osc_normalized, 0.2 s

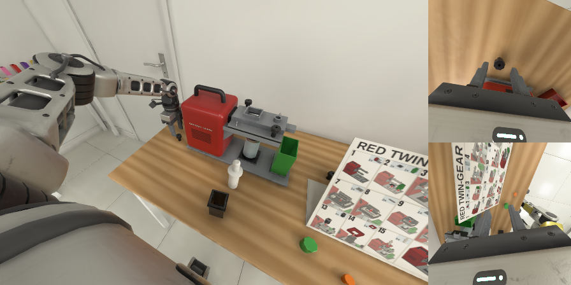R 380 -300 357, 0 1 -100, -91 -42 0, 38. L 513 429 66, 0 0 -100, 100 4 0, 48. Base. Head 26 45. Camera 113 35 514, 64 31 -71, 44 -90 0

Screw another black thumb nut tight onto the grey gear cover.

[0.000, 0.000, 0.000, 0.000, 0.000, 0.000, 0.31, -0.002, -0.003, -0.119, 0.000, 0.000, 0.014, 0.13, 0.000, 0.000, 0.000, 0.000, 0.000]
